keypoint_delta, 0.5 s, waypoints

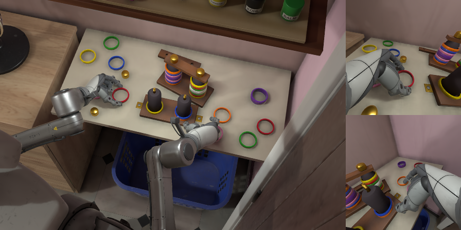R 114 1220 596, -13 72 69, 99 3 16, 46, tips 12 7 134, 17 93 136, 7 47 80, -11 43 71. L -162 1271 728, 69 72 3, 7 -3 -100, 37, tips 12 -12 134, 16 -83 135, 7 -47 78, -11 -44 69. Base. Camera 1287, 2 89 45, 100 -2 0

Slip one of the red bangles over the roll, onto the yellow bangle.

R539536482534500513526500490t500500500i500500500m500500500r500500499 L509446499499499512503498482t500498500i500502500m500500498r500500499 B500500500
